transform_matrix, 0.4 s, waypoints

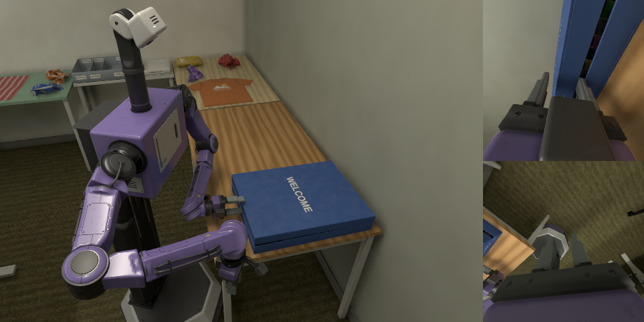R 431 -335 203, 0 0 -100, -11 -99 0, 30. L 356 110 86, 90 43 -9, -8 -4 -100, 55. Base. Camera 569 -861 1056, -17 79 -59, 98 21 0
right matrix: 0.994 -0.111 0.000 0.431 -0.111 -0.994 -0.002 -0.335 0.000 0.002 -1.000 0.203; gripper: 0.030
left matrix: 0.433 -0.082 0.898 0.356 -0.901 -0.039 0.432 0.110 0.000 -0.996 -0.090 0.086; gripper: 0.055
base: 0.000 0.000 0.000

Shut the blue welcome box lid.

right matrix: 0.995 -0.100 0.003 0.431 -0.100 -0.995 -0.001 -0.334 0.003 0.000 -1.000 0.203
left matrix: 0.434 -0.074 0.898 0.341 -0.901 -0.029 0.433 0.102 -0.006 -0.997 -0.079 0.086
